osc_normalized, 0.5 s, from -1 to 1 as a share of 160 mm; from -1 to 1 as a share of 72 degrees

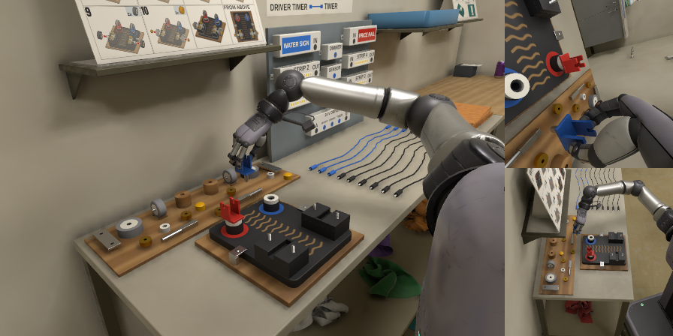R 495 -356 122, 39 -16 -91, 37 93 0, 26, tips 13 20 104, 20 59 105, 6 59 105, -8 36 46. Base. Camera 173 306 426, 38 -83 -40, -92 -40 -5

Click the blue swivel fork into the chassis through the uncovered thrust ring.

[-0.246, 0.077, -0.126, 0.003, 0.002, -0.004, 0.73, 0.000, 0.000, 0.000, 0.000, 0.000, 0.000, 0.000, 0.000, 0.000, 0.000, 0.000, 0.000, 0.000, 0.000, 0.000]
